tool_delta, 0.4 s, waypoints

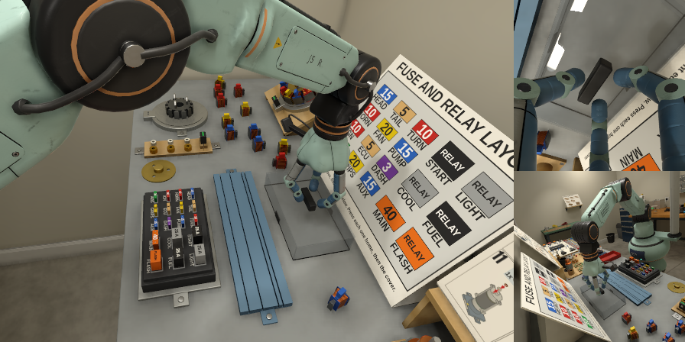R 149 458 458, 0 100 -1, 97 1 25, 33, tips 0 -25 147, 21 12 147, -21 12 147. Base. Camera 520, 6 66 75, 100 -9 0

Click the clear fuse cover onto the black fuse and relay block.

R500500503500500500494t500505500i496498500m505497500 B500500500
